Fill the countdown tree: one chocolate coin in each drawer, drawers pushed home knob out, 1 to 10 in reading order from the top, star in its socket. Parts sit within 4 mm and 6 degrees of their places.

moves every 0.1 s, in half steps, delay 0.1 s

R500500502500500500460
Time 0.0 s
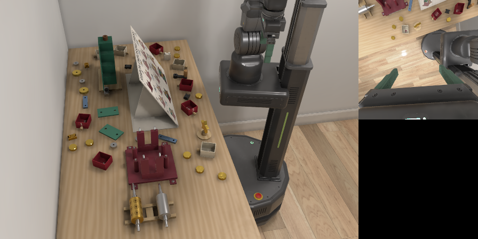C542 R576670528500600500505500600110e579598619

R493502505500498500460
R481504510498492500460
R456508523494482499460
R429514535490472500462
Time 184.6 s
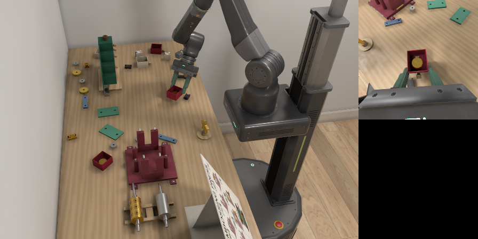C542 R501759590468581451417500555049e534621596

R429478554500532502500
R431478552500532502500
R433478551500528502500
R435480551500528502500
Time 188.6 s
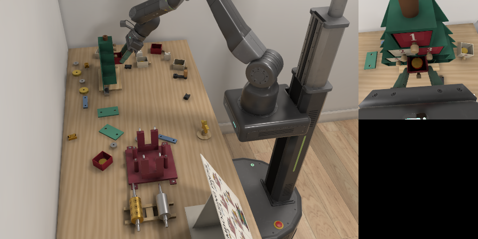C542 R436744628442580488480500598049e521629593

R489496494
R495496497
hold
R502498498
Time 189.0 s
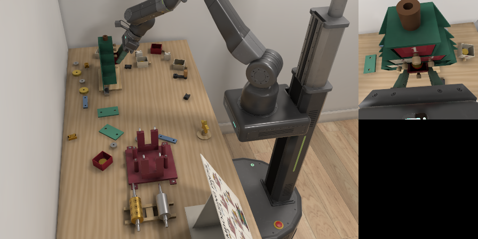C542 R433744627444582490483500598049e519630591

hold
R502498500500500500511
hold
R502498498
hold
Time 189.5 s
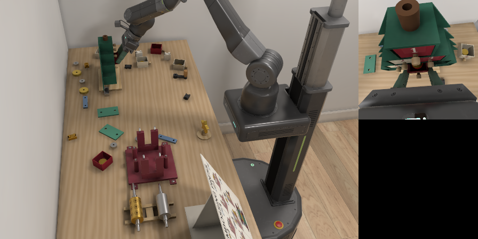C542 R433744627444582490482500598049e519630592

hold
hold
R504498499
R520502502
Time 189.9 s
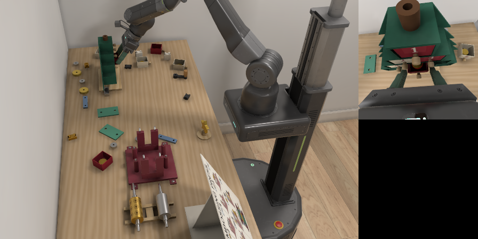C542 R433744627444582490482500598060e519630591

R534506505502498500500
R531506507
R521506509
R508504518
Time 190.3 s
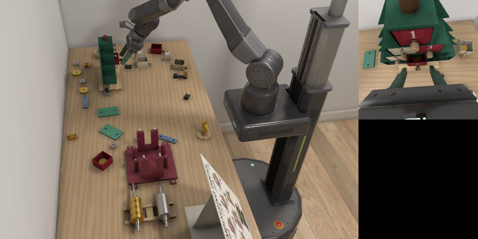C542 R438745628444582490482499598060e521629593

R499502522
R488500516
R480498508
R476498499
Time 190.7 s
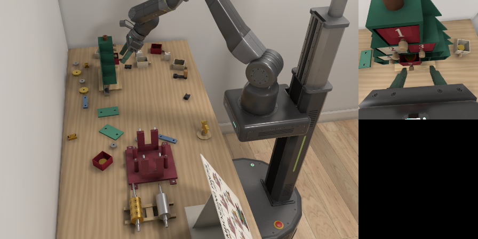C542 R437746632444582490482500598060e520630595

R475498494
R477498493
R480498496
hold
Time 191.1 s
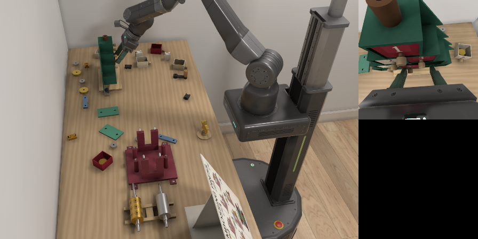C542 R431746631444582490481500598060e517633595

hold
hold
R508496500
R520496502
R539496511
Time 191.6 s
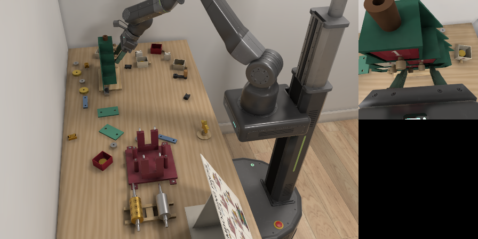C542 R431746632444582490482500598060e517633594

R555498520500500500506
R572506536
R582518553
R586526566
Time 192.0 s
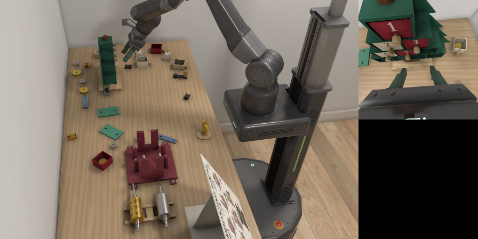C542 R442747636444582490482500598066e522630598

R586532572
R586534572
R583534568
R564534553
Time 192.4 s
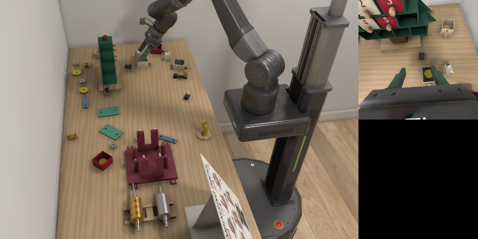C542 R460754652444582490482500598066e529632610

R543534538500500500500
R522528519
R509516506
R502506500
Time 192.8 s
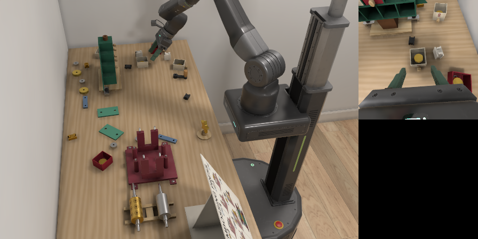C542 R470761661444582489481500598066e532637619

hold
hold
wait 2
R498502498
R493508496
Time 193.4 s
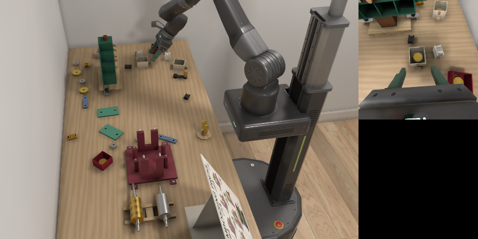C542 R470762661444582490482500598066e531637619

R487518495
R481524494
R479528493
R480524496
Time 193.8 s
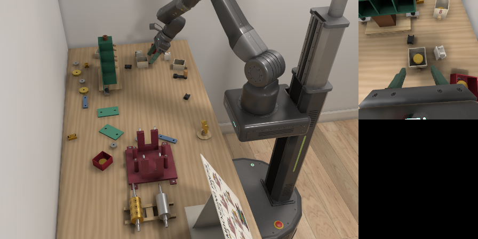C542 R467766661444582489482500598066e529640620

R488518497
R495510497
hold
hold
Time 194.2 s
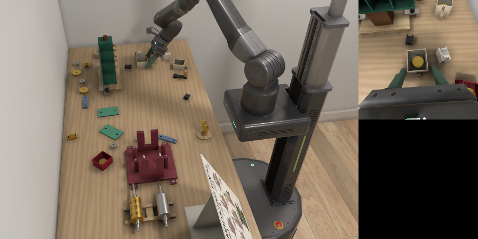C542 R464770660444582490482500598066e526644621

R502498498500500500480
hold
hold
hold
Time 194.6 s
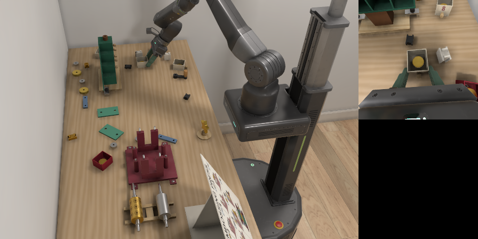C542 R464770660444582489482500598049e526644621

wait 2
R500492498
R500482498
R492464490500498502500
R480446477
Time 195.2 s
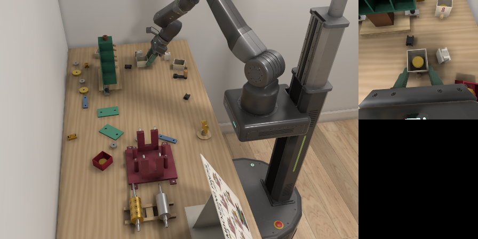C542 R464769660444582490482500598049e526643620

R464432461499498504500
R448424450499496506500
R440426446498494508500
R438434447498494508500
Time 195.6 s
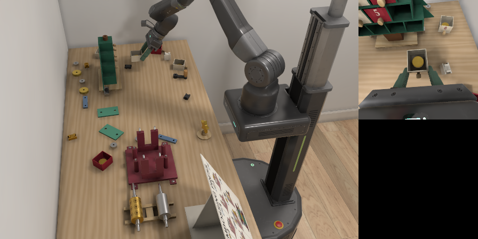C542 R456755652442580488480500598049e527635612

R444454459498494510500
R453474473498492510500
R470490487498494508500
R483496494499496506500
